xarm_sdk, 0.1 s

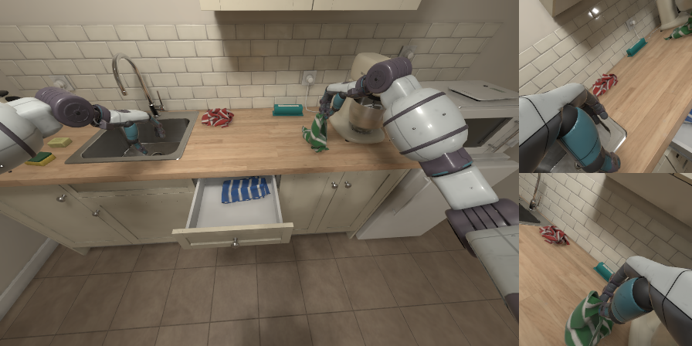R 856 -347 1108, 22 8 -97, 93 27 24, 0, tips 23 53 153, 30 74 154, 6 65 156. L 794 362 1057, 16 -6 -98, -90 41 -17, 72, tips 22 -12 154, 30 -104 155, 6 -104 155. Base. Head -5 45. Camera 196 -7 1448, 70 -6 -71, -9 -100 0
right.set_servo_cartesian([855.6, -346.7, 1108.4, 166.4, -0.7, 106.0])
right.set_gripper_position(0)
right.move_thumb(22.7, 53.1, 153.2)
right.move_index(29.6, 74.0, 153.7)
right.move_middle(6.0, 64.6, 155.8)
left.set_servo_cartesian([793.7, 362.3, 1056.8, -170.0, 0.6, -114.6])
left.set_gripper_position(512)
left.move_thumb(21.7, -12.1, 153.7)
left.move_index(29.7, -104.3, 155.1)
left.move_middle(6.0, -104.0, 155.0)
base.move(0.0, 0.0, 0.0)
head.move(-4.9, 45.0)

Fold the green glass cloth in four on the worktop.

right.set_servo_cartesian([858.2, -329.0, 1140.1, 163.6, -0.7, 108.3])
right.move_thumb(22.6, 66.5, 148.4)
right.move_index(29.4, 67.2, 151.9)
right.move_middle(6.5, 57.3, 152.4)
left.set_servo_cartesian([793.8, 362.4, 1056.6, -170.0, 0.6, -114.6])
left.set_gripper_position(509)
left.move_thumb(21.8, -12.1, 153.8)
left.move_index(29.7, -104.5, 155.1)
left.move_middle(6.0, -104.2, 155.0)
base.move(0.2, 0.0, 0.0)
